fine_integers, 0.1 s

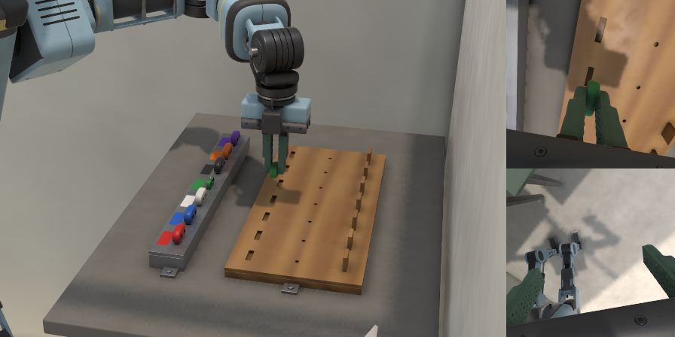R 331 -320 332, 0 0 -100, 0 -100 0, 110. L 417 487 85, 1 0 -100, 83 55 1, 12. Base. Camera 1327 -462 720, -64 63 -44, 70 72 1
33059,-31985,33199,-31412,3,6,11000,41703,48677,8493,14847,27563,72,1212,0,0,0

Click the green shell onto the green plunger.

33069,-31986,33205,-31415,2,-2,11000,37580,45983,8493,14917,27663,10,9,5,2,0
